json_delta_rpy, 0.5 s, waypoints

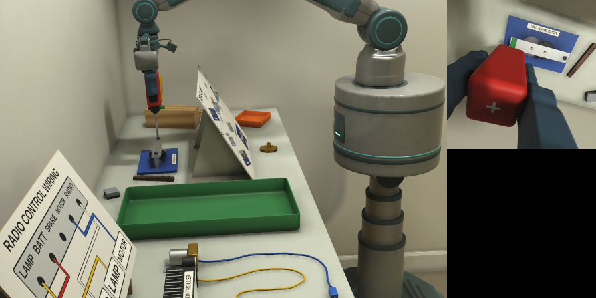R 751 52 221, 0 -3 -100, 0 100 -3, 41. Base. Camera 548 1839 657, 0 -94 -34, -100 2 -5

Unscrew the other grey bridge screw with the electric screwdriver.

{"arm": {"position": {"x": 0.0, "y": -1.6, "z": 14.7}, "rotation": {"roll": 0.4, "pitch": 0.0, "yaw": 0.1}, "grip": 0.35}, "base": {"forward": 0.0, "left": -0.2, "turn_left": 0.0}}
